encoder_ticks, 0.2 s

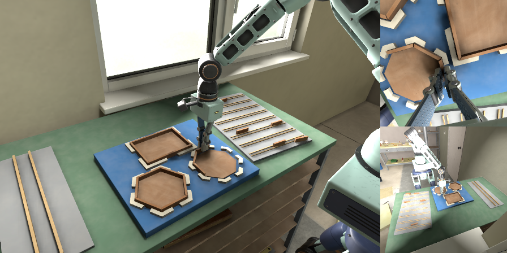R joints 17 53 38 103 -48 42 -36, 510 105 60, 0 0 -100, 100 -9 0, 5. Torso joints 413. Base. Camera -1 645 620, 61 -57 -55, -66 -75 4
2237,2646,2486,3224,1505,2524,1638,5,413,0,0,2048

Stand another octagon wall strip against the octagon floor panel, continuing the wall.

2235,2650,2483,3221,1503,2522,1638,0,413,0,0,2048
